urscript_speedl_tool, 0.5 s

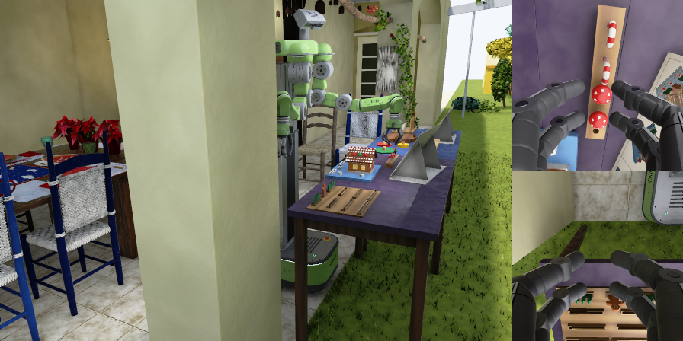R 118 434 1808, 0 100 -1, 46 1 89, 25, tips 18 -20 147, 18 21 147, -18 20 147, -18 -20 146. L 829 516 2350, 0 100 2, 91 1 -41, 26, tips 19 21 147, 18 -21 147, -18 -21 147, -18 21 147. Base. Camera 1447, -1 27 96, 100 4 0

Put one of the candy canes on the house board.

speedl(in_tool([0.001, 0.000, 0.000, 0.00, 0.00, 0.00]), a=5) # right
rq_move(206) # right
set_thumb([0.000, 0.000, 0.000]) # right
set_index([0.000, 0.000, 0.000]) # right
set_middle([0.000, 0.000, 0.000]) # right
set_ring([0.000, 0.000, 0.000]) # right
speedl(in_tool([0.020, 0.009, 0.041, 0.01, 0.00, 0.11]), a=5) # left
rq_move(202) # left
set_thumb([0.000, 0.000, 0.000]) # left
set_index([0.000, 0.000, 0.000]) # left
set_middle([0.000, 0.000, 0.000]) # left
set_ring([0.000, 0.000, 0.000]) # left
set_base([0.000, 0.000, 0.000])
